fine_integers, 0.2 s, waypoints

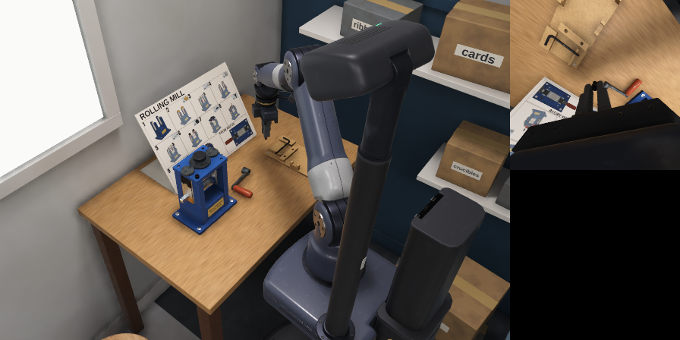R 543 -257 159, 0 0 -100, -86 51 0, 11. Base. Camera -315 681 1171, 51 -52 -68, -72 -69 0
54257,-25657,15921,15506,-27297,8,1055,0,0,0

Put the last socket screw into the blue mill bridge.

54622,-23530,17250,17720,-25953,-95,39,17,-3,1
